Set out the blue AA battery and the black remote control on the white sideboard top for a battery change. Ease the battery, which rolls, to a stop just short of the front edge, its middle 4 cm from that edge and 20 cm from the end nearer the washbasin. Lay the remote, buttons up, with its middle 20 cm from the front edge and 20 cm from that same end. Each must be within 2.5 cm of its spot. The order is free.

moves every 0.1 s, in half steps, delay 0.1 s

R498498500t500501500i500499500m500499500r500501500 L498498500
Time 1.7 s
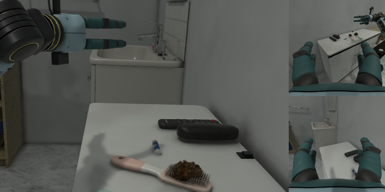C516 R474516413535507593594492466112t519434631i519566631m481566631r481434631e394556377 L400526513587507452452504413112t519566631i519434631m481434631r481566631e309555486

R506504499498504502500t500512500i500488500m500488500r500512500
R523514499494508507500
R537524498491516514500t500511500i500489500m500489500r500511500
R544528497488524520500t500510499i500490499m500490499r500510499 L498500498
R546528498484530525500t500511500i500490500m500490500r500510500
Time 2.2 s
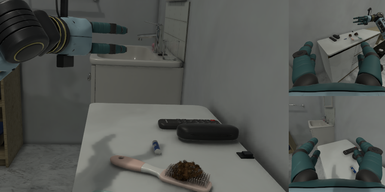C516 R478519413540512591592495461090t519447631i519554632m481554632r481446632e395556376 L400526513587507452452503413112t519566631i519434631m481434631r481566631e309555486

R546526498482532527500t500503500i500499500m500499500r500501500
R546526498482532529500t500508500i500488500m500488500r500512500
R547528498482532527500t500503500i500496500m500496500r500504500
R545530501480532526500
R544530503480534526500t500506500i500493500m500493500r500507500
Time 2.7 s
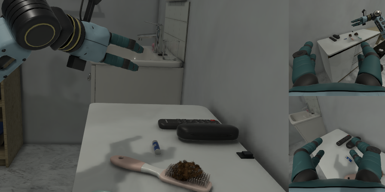C516 R489526413554533577580507441069t519458631i519543632m481543632r481457632e399555372 L400526513587507452452503413112t519566631i519434631m481434631r481566631e308555486

R542532503480534526500t500499500i500500499m500500499r500500499
R540534505482534527500t500499500e542494497
R538538506482532527500e545494501
R535540508482532529500i500501500m500501500r500499500e548494504
R535540510482532529500
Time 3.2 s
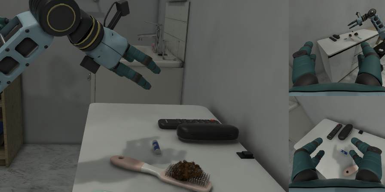C516 R499534413561555557562512422068t519458631i519542631m481542631r481458631e407553370 L400526513587507452452503412112t519566631i519434631m481434631r481566631e308555486

R532542511482532527500
R530542513480532526500
R530544515480532526500
R528544514482532527500e562476497
R527546516482532527500e564470489
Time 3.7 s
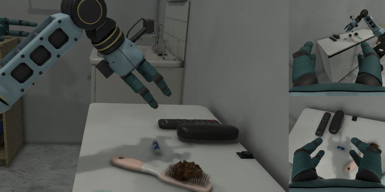C516 R506545416558574533539510409068t519458631i519542631m481542631r481458631e418551372 L400526513587507452452503412112t519566631i519434631m481434631r481566631e308555486

R526548514482532527500e567464486
R524548511482532527500e567460492
R523552509482528525500e563458493
R523556507485524521500e557458490
R522558505491518514500e543462483
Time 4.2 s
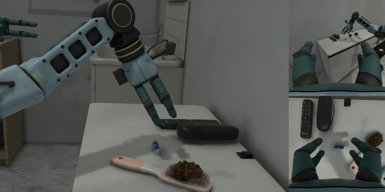C516 R512556418547588510515503401068t519458631i519542631m481542631r481458631e432543370 L400526513587507452452503412112t519566631i519434631m481434631r481566631e308555486

R516554501e525470477
R508538500e511480480
R502520500
hold
hold
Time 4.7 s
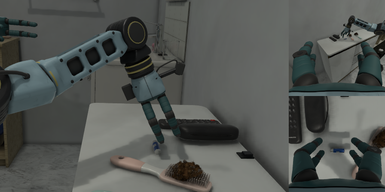C516 R515566418543590504509500400068t519458631i519542631m481542631r481458631e438537366 L400526513587507452452503413112t519566631i519434631m481434631r481566631e308555486

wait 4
R496496501
hold
R496496499
hold
hold
hold
Rt500501500i500498500m500498500r500502500
R498502500t500504500i500492500m500492500r500508500
R498506498t500501500i500499500m500499500r500501500e504490491
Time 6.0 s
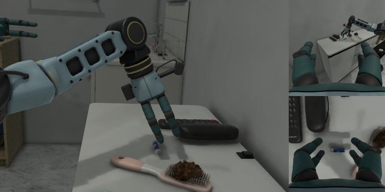C516 R515566419543590505509501400067t519458631i519542631m481542631r481458631e438538366 L400526513587507452452503413112t519566631i519434631m481434631r481566631e308555486

R498510498498500500500e507486485
R498512498e508484483
R498512498e507486487
R498512498e505486487
R496510499e505486487
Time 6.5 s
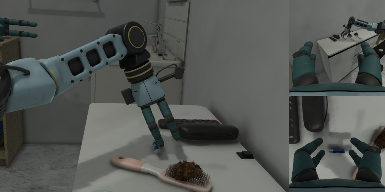C516 R515568418543590504509500400065t519459631i519541631m481541631r481459631e439535363 L400526513587507452452503413112t519566631i519434631m481434631r481566631e308555486

R496510499e504488489
R498510500
R498512500
R498512500
R498512500
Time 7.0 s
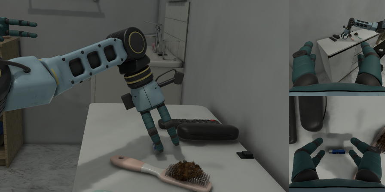C516 R515571418543590504509500400066t519459631i519541631m481541631r481459631e440533361 L400526513587507452452503413112t519566631i519434631m481434631r481566631e308555486

R498510500
R498510500
R498510500
R498512500
R496512499
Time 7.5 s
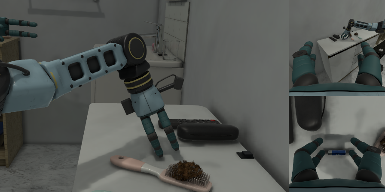C516 R515574418543590504509500400066t519459631i519541631m481541631r481459631e439534361 L400526513587507452452503413112t519566631i519434631m481434631r481566631e308555486

R496512499
R498498500
hold
hold
hold
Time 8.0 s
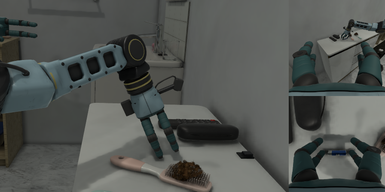C516 R515574418543590504509500400066t519459631i519541631m481541631r481459631e439534361 L400526513587507452452503413112t519566631i519434631m481434631r481566631e308555486

hold
hold
R496496499r500500501
hold
hold
R498496500
Rr500500499
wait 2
Rt500512500i500488500m500488500r500511500
Rr500512500
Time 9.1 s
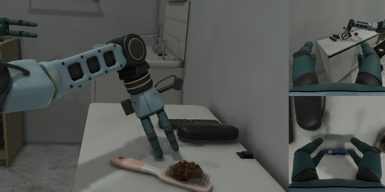C516 R515574418543590504509500400066t519459631i519541631m481541631r481459631e439534361 L400526513587507452452503413112t519566631i519434631m481434631r481566631e308555486

Rt500501500i500498500m500498500r500502500
Rt500504499i500492499m500492499r500509499
Rt500508498i500487497m500486497r500514497
Rt500514497i500481496m500480496r500520496
hold
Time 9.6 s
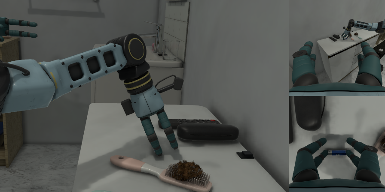C516 R515574418543590504509500400042t519470631i519528630m481531631r481469631e439534361 L400526513587507452452503413112t519566631i519434631m481434631r481566631e308555486

Rt500496501i500507502m500498500r500502500
hold
Rt500493502r500503501
Rm500496500
hold
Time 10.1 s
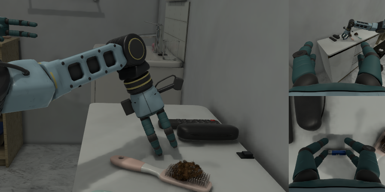C516 R515574418543590504509500400039t519472631i519527631m481532631r481468631e439534361 L400526513587507452452503413112t519566631i519434631m481434631r481566631e308555486

Rm500495500r500505499
hold
R496490501m500494500r500506499
R493472503
R487452512500496500500m500493499r500506499
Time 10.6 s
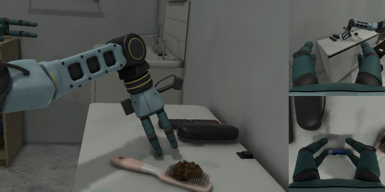C516 R515574418543590504509500400042t519471631i519529631m481532632r481469631e439534361 L400526513587507452452503413112t519566631i519434631m481434631r481566631e308555486

R475436523500490500500r500507499
R461438537500480500500m500492499
R453450545500468502500r500508499e508492502
R448466552500460502500m500492499e504496501
R443480555500454502500m500491498e502498500
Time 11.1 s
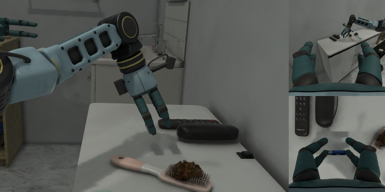C516 R510563424543590508519500402042t519471631i519529631m481531632r481469632e441531360 L400526513587507452452503413112t519566631i519434631m481434631r481566631e308555486

R441490557500452502500r500509498e500498498
R441496557500450502500e502498498
R443496557500452502500m500491498r500510498e504498501
R443498557500452500500m500490498e505498505
R441498557502452502500r500510498e507498508
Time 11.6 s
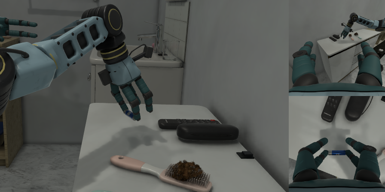C516 R498560436537591521552499414042t519471631i519529631m481531631r481469631e442530360 L400526513587507452452503413112t519566631i519434631m481434631r481566631e308555486

R441500557502450502500m500489498r500511498e508500510
R441502557502450502500
R443506557500452502500
R443516555500454502500m500488498r500512498
R445528554502454500500
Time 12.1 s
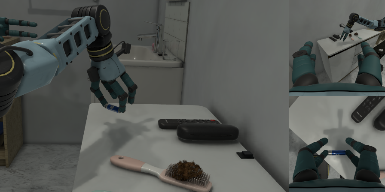C516 R485561449526591532579499438042t519471631i519529631m481531631r481469631e444530362 L400526513587507452452503413112t519566631i519434631m481434631r481566631e308555486

R453540545502462500500m500488497r500513497
R467546532
R480540518m500487497e487520512
R488526508r500513497
Rr500514497
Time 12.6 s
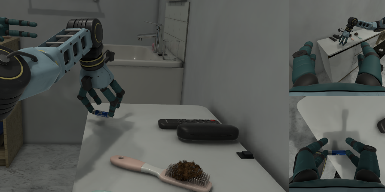C516 R477569458518591537591499458042t519471631i519529631m481531631r481469631e443532366 L400526513587507452452503413112t519566631i519434631m481434631r481566631e308555486

Rm500486497
hold
Rm500485497
R500502500r500515497
R500508498
R500512498m500484497
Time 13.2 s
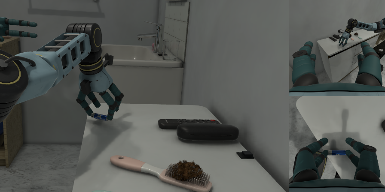C516 R476571458518591538591500458042t519471631i519529631m481531631r481470631e443533366 L400526513587507452452503413112t519566631i519434631m481434631r481566631e308555486

R498514498500498500500r500516497
R498514500
R498512500
R498508500502500500500m500483496
Rr500517496
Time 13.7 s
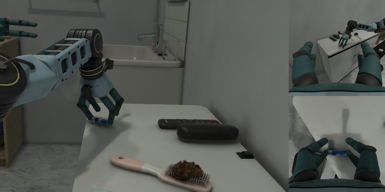C516 R476574458517591538591500459042t519471631i519529631m481531631r481470631e442534366 L400526513587507452452503413112t519566631i519434631m481434631r481566631e308555486

hold
hold
Rm500482496
Rt500492500i500508500m500490498r500510498
Rt500490500i500510500m500494498r500506498
Rm500495498r500504498
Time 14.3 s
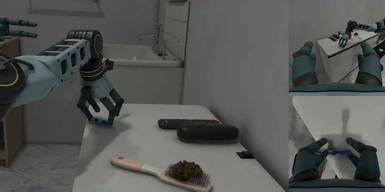C516 R476574458517591538591500459048t519467631i519532631m481531631r481469631e442534365 L400526513587507452452503413112t519566631i519434631m481434631r481566631e308555486

Rm500497499r500503499
Rm500498499r500502499
Rm500499500r500501500
Rm500501500r500499500
Rm500502500r500498500
Rm500503500r500497500
Rm500504500r500496500
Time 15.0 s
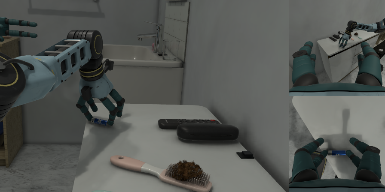C516 R476574458517591538591500459061t519461631i519539631m481533631r481467631e442534365 L400526513587507452452503413112t519566631i519434631m481434631r481566631e308555486

Rm500505500r500495500
hold
Rm500503500
Rm500502501
hold
